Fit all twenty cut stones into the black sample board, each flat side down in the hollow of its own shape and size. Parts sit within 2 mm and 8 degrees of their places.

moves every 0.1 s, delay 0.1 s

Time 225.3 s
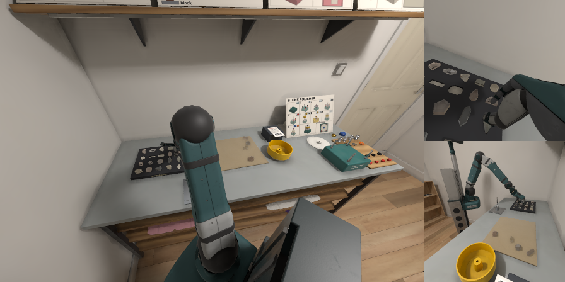C539 R448650412468595502506500600012t515528624i516566626m506543572e488543320 E449539

R563500516499507495500m500500502
R563500515500507495500
R563500515500506494500
R563499516499506494500
R564500516499507495500
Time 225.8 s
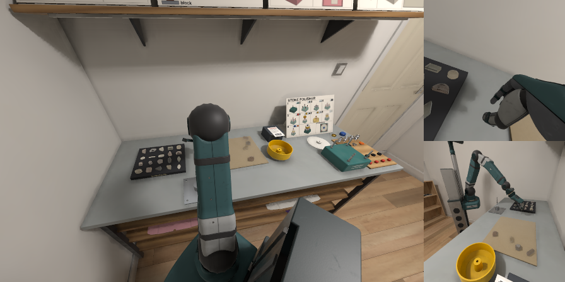C539 R481651419478597504518500598012t515528624i516566626m507543574e498543322 E449539

R564500515499506495500
R563500514499505494500
R563500515499505495500
R564500515499505495500
R563500515499505495500
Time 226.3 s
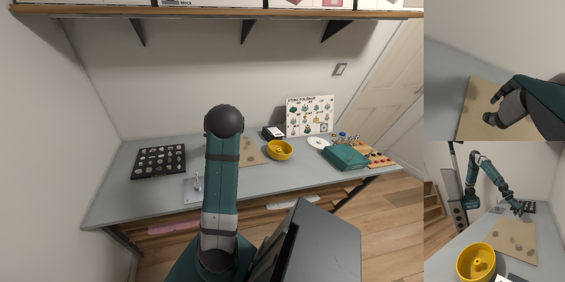C539 R517651428488599503530501596012t515528624i516566626m507543574e509546327 E449539

R563500514499504495500
R563500514499503495500
R562501514499503495500
R557504513499503495500
R550507511499502496500
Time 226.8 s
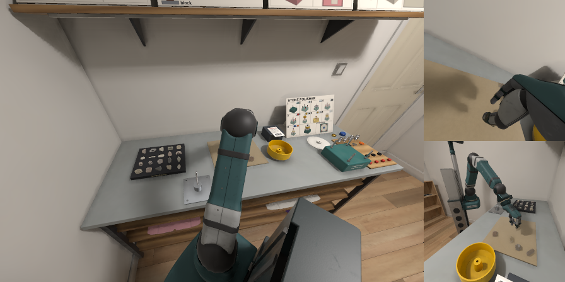C539 R550651435497600501536500593012t515528624i516566626m507543574e521553335 E449539

R536511508499501497500
R522514504
R510510501
R504503500501500499500
hold
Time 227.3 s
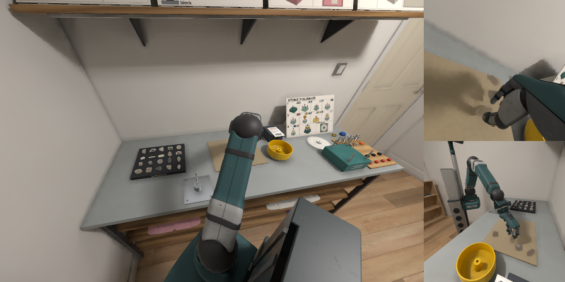C539 R560656438500600500537501593012t515528624i516566626m507543574e525558339 E449539

hold
R505500501500501500500t500505500i500494500
R511500502500502500500
R516504502500502500500i500494500
R517509502500502500500t499504500i500494500
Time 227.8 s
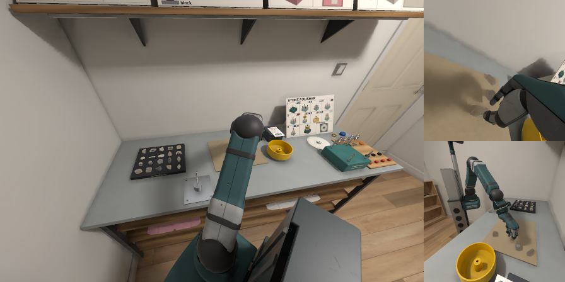C539 R564656438500600500538500592006t515531624i516562626m507543574e526559339 E449539

R512513502500502500500t500504500i501494500
R504514501t500504500i501494500
R496510505500499500500t500504500i501493499
R491503510500498500500t500504500
R488500511500497500500t500504500
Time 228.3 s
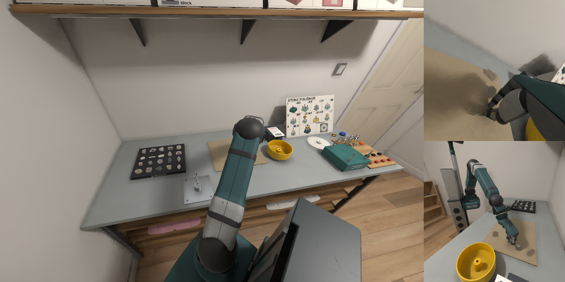C539 R566662441500600500539500592000t515537624i517552625m506543574e529564343 E449539

R487500510500497500500t500505500
R488500509t500505500i500499500
R490498507500498500500t500503499i500498499
R494490504500499500500t500503499i500496499m500500498
R498482499501501501500m500500497
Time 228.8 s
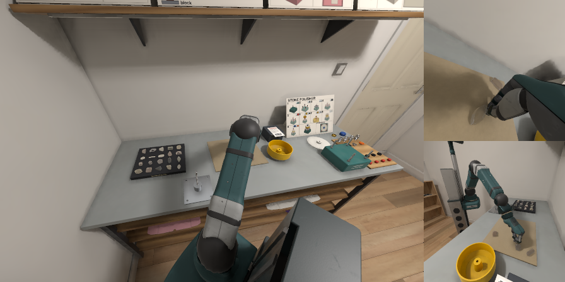C539 R561661445500600499535501594000t515540625i517552625m506543574e527565345 E449539

R498485491502507504500
R498492484504513508500
R498497482505515509500m500500499
R498499483504513508500
R498501490502508505500
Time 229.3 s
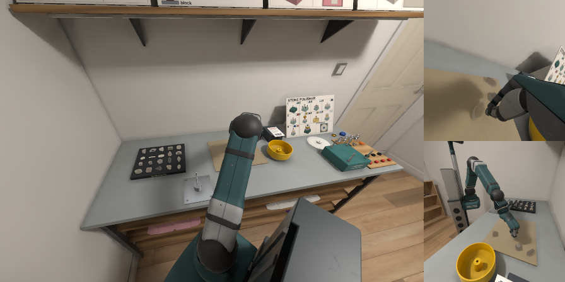C539 R559656438488599508554500584000t515540625i517551626m507544571e525558338 E449539

hold
R500500500
hold
hold
hold
R497500497498494496500
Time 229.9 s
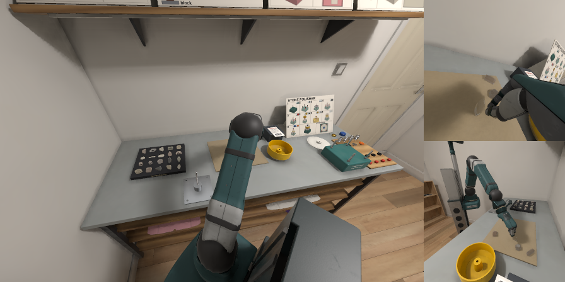C539 R559656437487599509556500583000t515540625i517551626m507544571e525557338 E449539

R495500494496488492500
R493502492495486491500
R493505492496486492500
R496513495497491494500
R498517499499496498500
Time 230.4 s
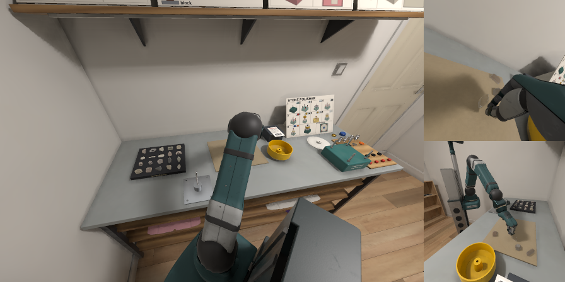C539 R557657434498600501539500592000t515540625i517551626m507544571e524556337 E449539

R497513503
R494504505500499500500
R494500503
R495498501500499500500
R497490501
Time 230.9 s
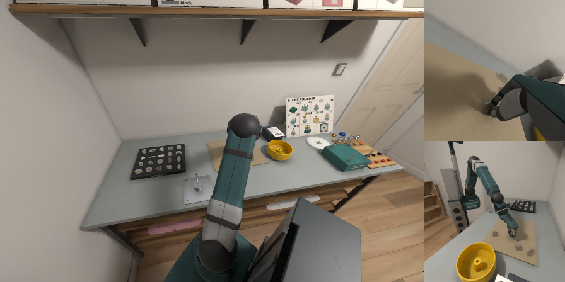C539 R555662435500600500534500594000t515540625i517551626m507544571e524558339 E449539

R500482502501502501500
R504485505502508505500
R508492508503513508500
R510498510504515510500
R509500509505515509500
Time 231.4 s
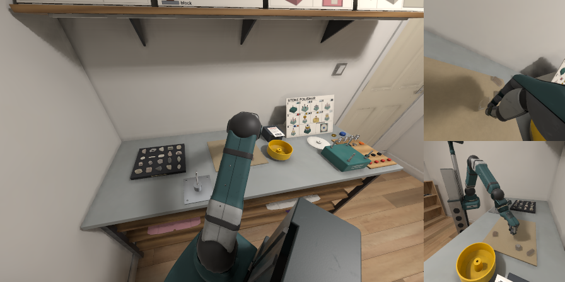C539 R556656438492600504546500589000t515540625i517551626m507544571e524558338 E449539

R506501505504509505500
hold
hold
R500499500500500500500
hold
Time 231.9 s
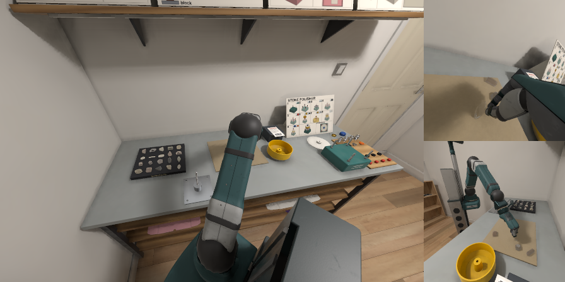C539 R558656440486599509556500583000t515540625i517551626m507544571e525558339 E449539

hold
Rt500497500i500504501m500500501
Rt500485500i499517501m500500502
Rt501481500i499523501m500500504
Rt500479499i499523499
hold
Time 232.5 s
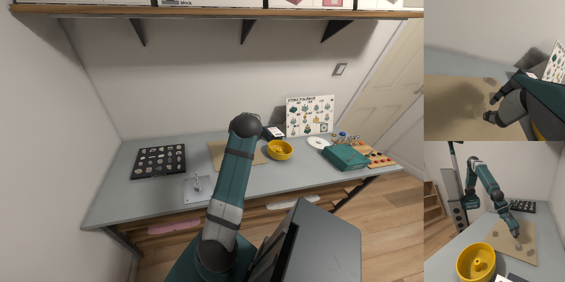C539 R558656440486599509556500583015t515526625i516568627m507543573e525558339 E449539

Rt500492500
Rt500497500
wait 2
R499500500
R495502502501501501500
R491505505502502502500
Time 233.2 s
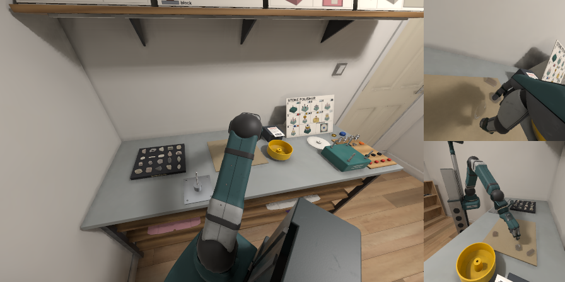C539 R558656440486599509556500583030t515516624i515578625m507543574e525558339 E449539

R492512504501501502500
R496516502500501501500
R499511501
hold
hold
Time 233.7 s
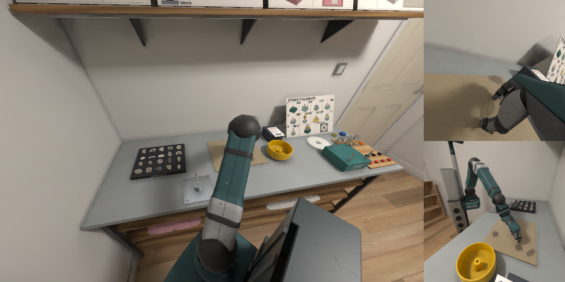C539 R555662441483598511557500582030t515516624i515578625m507543574e525561341 E449539

Rt500506500i500495500
hold
R500501500i500495500
Rt500504500i500495500
Rt500501500i500498500m500500499
Rm500500498
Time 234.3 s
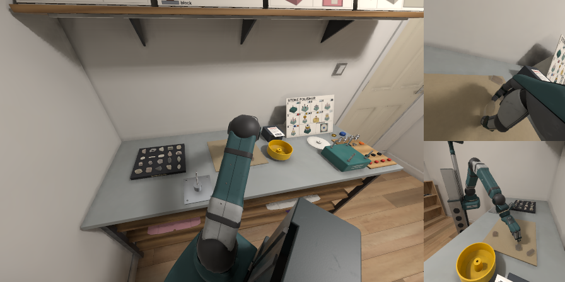C539 R555662442484598511557500582024t515520624i515574626m507544574e525561342 E449539

R499500500500500500500m500500497
hold
Rt500503500i500497500
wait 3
R500491499t500503499i500497499m500500499
R497481498t500504499i500496499
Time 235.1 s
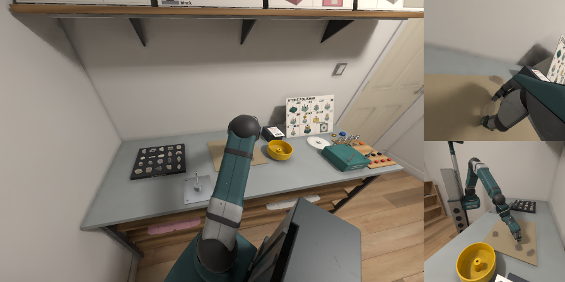C539 R554660441483598511557500582023t515520625i515574626m507543571e524560341 E449539

R484476493500498500500m500500498
R469478486500495500500
R456485480500493499500
R448492477499491500500
R445497476499491500500
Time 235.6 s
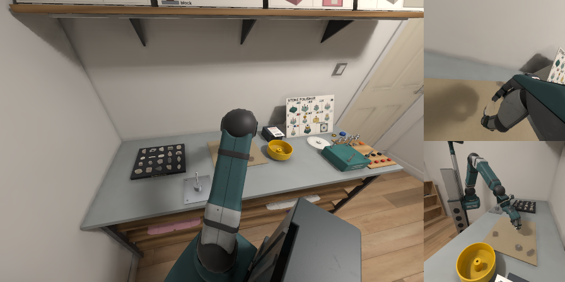C539 R537651433483598510549500587023t515520624i515573625m507543569e516550332 E449539

R444499475499490500500
R443499475499489500500
R442500476499489500500
R442500476500489500500
R442500476500488500500
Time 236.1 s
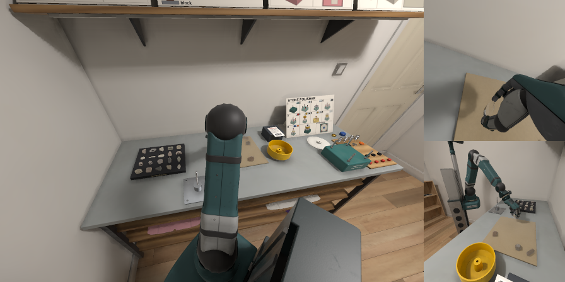C539 R507651420483598506531500595023t515520624i515573625m507543569e506542321 E449539

R442500476499487500500
R442500475499487500500
R441500475499487500500
R441500475500486500500
R441501475500486500500
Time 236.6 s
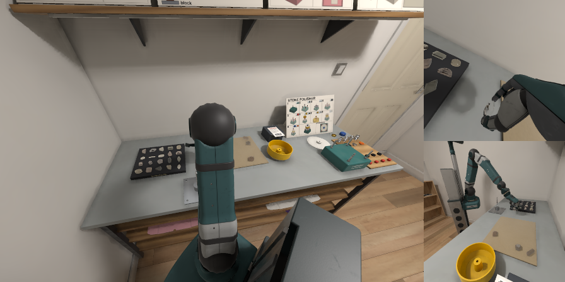C539 R481651408483599502510500600023t515520624i515573625m507543569e500539315 E449539

R441501475499486500500
R444503477499487500500
R451505480500488500500
R465510485500492501500
R478513490500495501500
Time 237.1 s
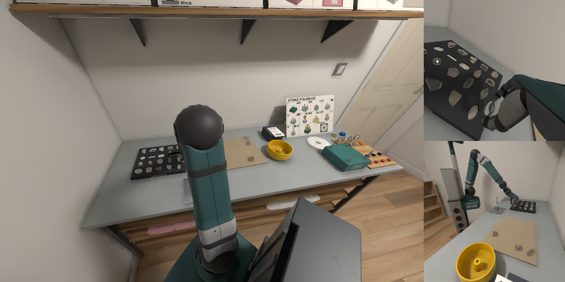C539 R453653396484599498485500599023t515520624i515573625m507543569e492539312 E449539

R488511495
R494507498
hold
hold
hold
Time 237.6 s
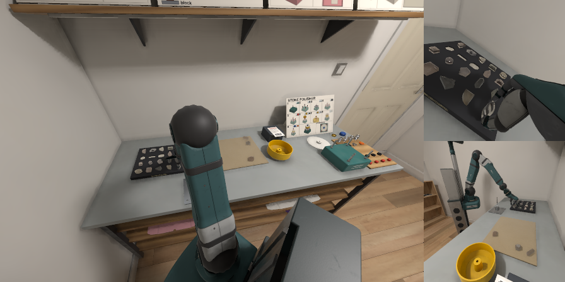C539 R450657395483599497483500599023t515520624i515573625m507543569e490540314 E449539

R500502500
R500504500499501501500
R501504501
R501504501
R500504500
R500504500t499503500i501496500
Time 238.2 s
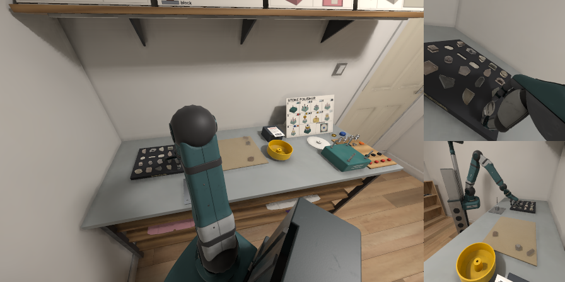C539 R450658395483598497484500599023t515520624i515573625m507543569e489540315 E449539

R500502500500500500500
hold
hold
hold
Rt500502500i500498500
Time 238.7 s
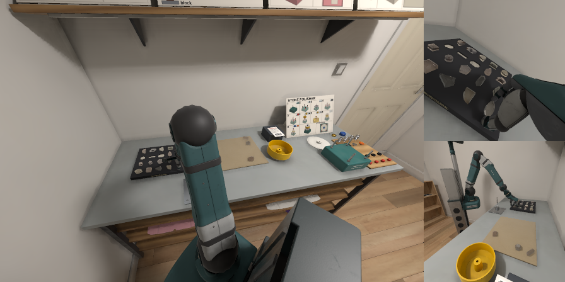C539 R450659395483598497484500599023t514520625i515573626m507543569e489541316 E449539

Rt501500500i500501500
Rt500498500i500502500
R500498500t500496500i500504500
R501490500t500496500i500504500
R505483500501500499500t500498500m500500501
R520481503501499496500m500500503
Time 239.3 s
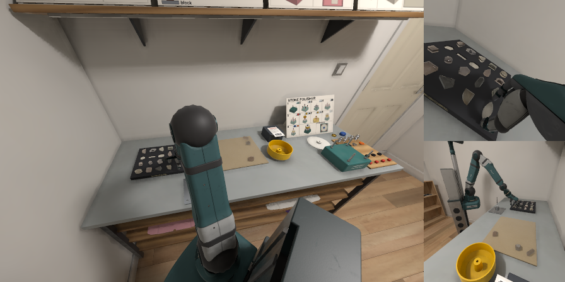C539 R451655395483599497484500599030t514516625i515578626m507543569e491539313 E449539

R536484505501497492500t501500500i500500499m500500504
R548489508502496489500
R555494509502496488500
R558498509503496487500m500500501
R560500509503496487500
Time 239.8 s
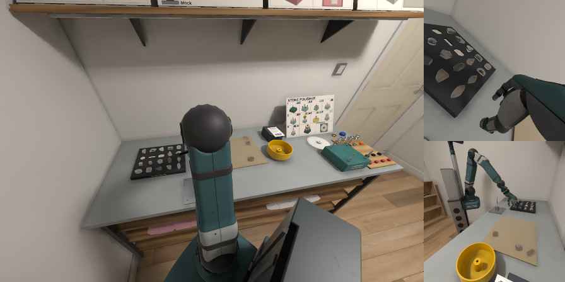C539 R476650399502600501478500598029t515516625i515578625m507543573e498537308 E449539

R561501508503496487500
R561501508503496487500
R561501508504497487500
R561501509504497487500
R562501508504498487500
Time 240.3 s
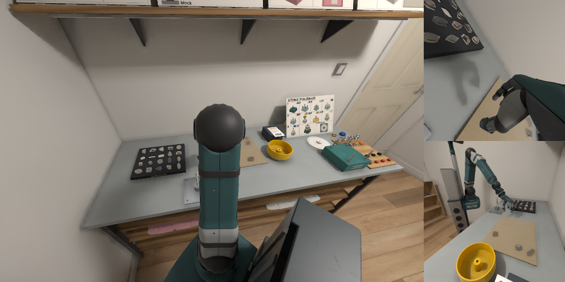C539 R508650403525597508471500596029t515516625i515578625m507543574e504537309 E449539

R562501508504498487500
R562501508504499487500
R562502508504500487500
R562502508504500487500
R561503507504500487500
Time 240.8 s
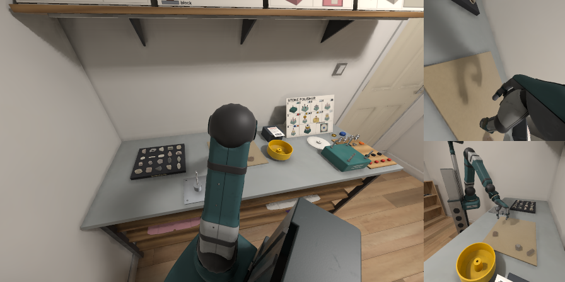C539 R541651408546587514470500595029t515516625i515578625m507543574e512539314 E449539

R556505507504501488500
R548509505504501490500
R535512503503501492500
R521514501
R510510501501500498500
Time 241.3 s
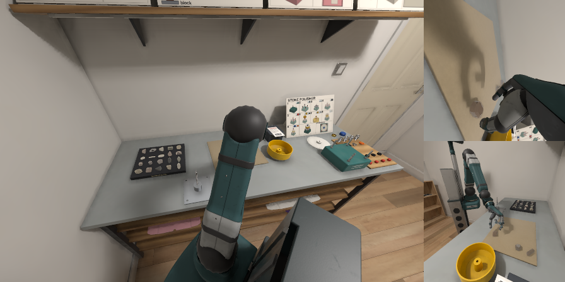C539 R562655410560578517471500596029t515516625i515578625m507543574e520544322 E449539

hold
hold
R501500499500500500500
hold
R500500500
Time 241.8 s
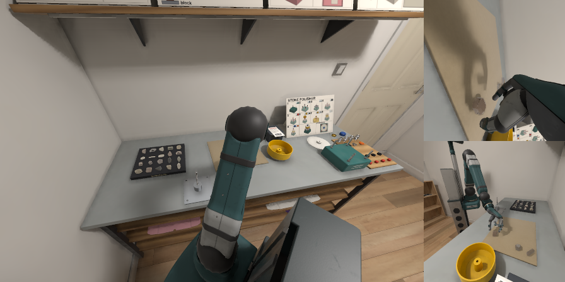C539 R563656410560578518472500596029t515516625i515578625m507543574e520545323 E449539

R500503500500500501500t500506500i500496501
R500508501499502502500
R500512501499502503500i500496500
R500512500499503503500i500497499
R500509500499502503500t500504499i500496499m500500498
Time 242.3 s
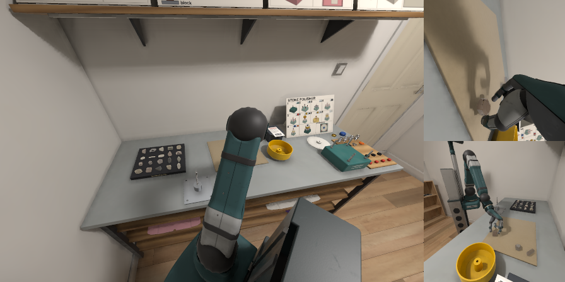C539 R563661410558580515474500597022t515521625i515573625m507543574e522547325 E449539

R500504500t500502500i500498500m499500500
Rt500502499i500497500m500500498
R500500500t500502500m500500498
Rt500499500i500501500m500500501
Rt500503500i500496500
Rt500504500
Ri500496500
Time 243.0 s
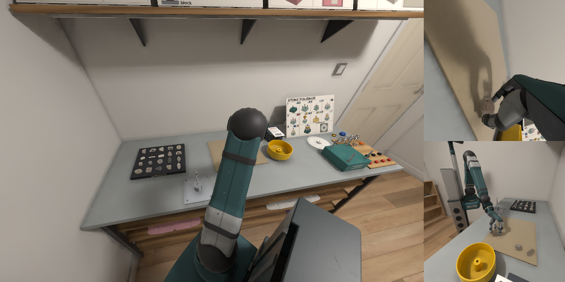C539 R563662410557581514475500597018t515524624i515571625m506543573e522547326 E449539

Rt500504500i500496500
Rt500501500i500498500
Rm500500499
R501500500500502503500m500500498
R501500501499507508500t500503499i500497499
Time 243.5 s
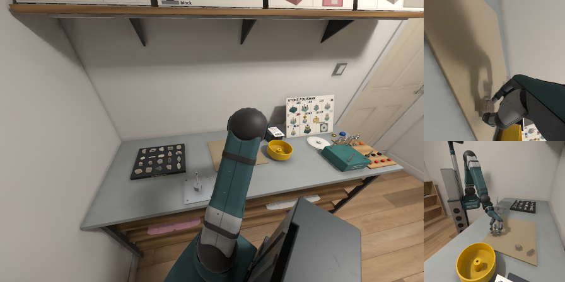C539 R563662410556581514476500597014t515526624i515568626m506543573e522547326 E449539

R502499502498510512500m500500498
R502499501497511512500
R502499501498512512500
R502499501499512512500
R502499501500513512500
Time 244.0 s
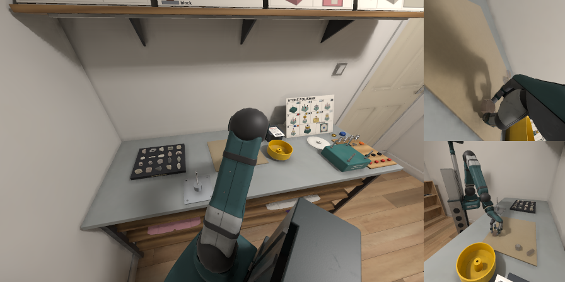C539 R564662411539592502495500600013t515527624i515567625m506543571e523548326 E449539

R502499501500513511500
R502499500501513511500
R502499500501514511500
R502500500502514510500
R502500500503514510500
